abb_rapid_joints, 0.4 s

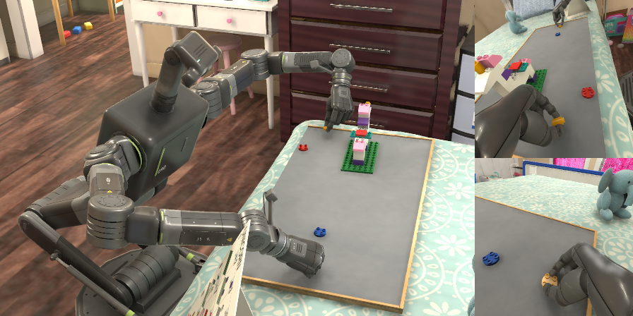R joints 129 48 -113 93 111 -32 28, 658 -138 30, -14 48 -87, 96 28 0, 6, tips 16 31 124, 16 60 125, 6 45 63, -10 42 56, -22 41 51. L joints 118 95 -87 85 130 -90 -50, 418 496 55, -25 -22 -94, -66 75 0, 3, tips 15 -34 125, 17 -58 126, 6 -45 63, -10 -43 57, -22 -42 51. Torso joints 49. Base. Camera 1181 -1218 1000, -48 73 -49, 85 52 -5
T_ROB_R: MoveAbsJ [128.8,48.3,-113.0,92.6,110.9,-32.0,27.9], vmax, fine, tool0;
T_ROB_R: g_MoveTo 6.4;
T_ROB_R: Set_thumb [16.3,31.2,124.4];
T_ROB_R: Set_index [16.1,60.3,125.4];
T_ROB_R: Set_middle [6.4,44.9,63.1];
T_ROB_R: Set_ring [-10.3,41.9,56.4];
T_ROB_R: Set_little [-21.7,41.4,51.2];
T_ROB_L: MoveAbsJ [117.5,95.3,-87.1,84.8,130.0,-90.0,-50.4], vmax, fine, tool0;
T_ROB_L: g_MoveTo 2.9;
T_ROB_L: Set_thumb [15.3,-33.6,124.5];
T_ROB_L: Set_index [17.3,-58.5,125.9];
T_ROB_L: Set_middle [6.4,-44.6,63.3];
T_ROB_L: Set_ring [-10.3,-43.0,56.6];
T_ROB_L: Set_little [-21.8,-41.6,51.4];
Set_torso [49.1];
Set_base [0.0,0.0,0.0];

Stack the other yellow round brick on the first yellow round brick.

T_ROB_R: MoveAbsJ [129.0,48.3,-113.3,93.1,110.4,-31.7,28.5], vmax, fine, tool0;
T_ROB_R: g_MoveTo 0.0;
T_ROB_R: Set_thumb [16.3,43.6,121.4];
T_ROB_R: Set_index [17.5,50.0,122.1];
T_ROB_R: Set_ring [-10.0,41.7,56.4];
T_ROB_R: Set_little [-21.0,40.6,51.9];
T_ROB_L: MoveAbsJ [119.6,96.5,-93.1,87.4,130.4,-87.0,-52.2], vmax, fine, tool0;
T_ROB_L: g_MoveTo 0.0;
T_ROB_L: Set_thumb [16.8,-42.6,122.0];
T_ROB_L: Set_index [17.0,-49.0,122.4];
T_ROB_L: Set_middle [6.4,-45.6,62.3];
T_ROB_L: Set_ring [-10.4,-43.3,56.4];
T_ROB_L: Set_little [-21.3,-41.3,51.8];
Set_torso [47.9];
Set_base [-0.1,0.0,0.0];
